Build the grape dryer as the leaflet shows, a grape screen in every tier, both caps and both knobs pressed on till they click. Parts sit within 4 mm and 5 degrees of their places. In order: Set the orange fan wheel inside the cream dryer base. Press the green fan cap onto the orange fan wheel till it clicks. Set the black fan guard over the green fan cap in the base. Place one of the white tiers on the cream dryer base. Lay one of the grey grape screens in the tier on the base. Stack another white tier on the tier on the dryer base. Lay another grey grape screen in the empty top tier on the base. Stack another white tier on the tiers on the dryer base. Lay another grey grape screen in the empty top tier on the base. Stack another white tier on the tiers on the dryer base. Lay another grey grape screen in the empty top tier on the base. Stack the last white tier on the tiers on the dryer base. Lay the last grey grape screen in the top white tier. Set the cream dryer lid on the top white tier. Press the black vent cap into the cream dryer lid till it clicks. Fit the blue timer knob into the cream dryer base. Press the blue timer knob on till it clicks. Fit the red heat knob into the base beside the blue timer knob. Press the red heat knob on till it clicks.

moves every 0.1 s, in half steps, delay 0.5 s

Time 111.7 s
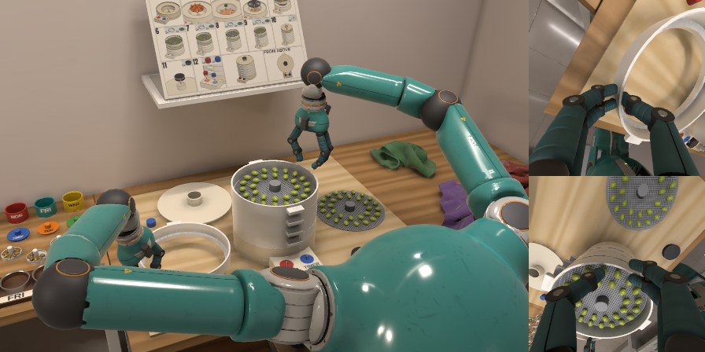C531 R533658538499600500585501447033t500475646i512524647m488524646e602612515 L437690464515596522555473579000t500509645i512494646m488495645e433621379

R560580535500492500500 L536406524
R558580533500492498500 L560430537
R554580529502492498500 L579454547500498498500
R536570520502494500500 L589474553e497490568
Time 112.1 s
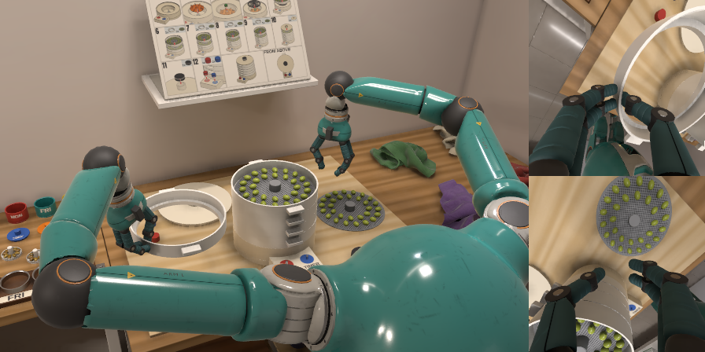C531 R550674548499600499589500454033t500475646i512524647m488525646e619620519 L437663464515596523554473580000t500509645i512494646m488495645e434618377

R516552510500496500500 L591488555e501488572
R504528504 L593496555
L591502555502498500500
L591504555
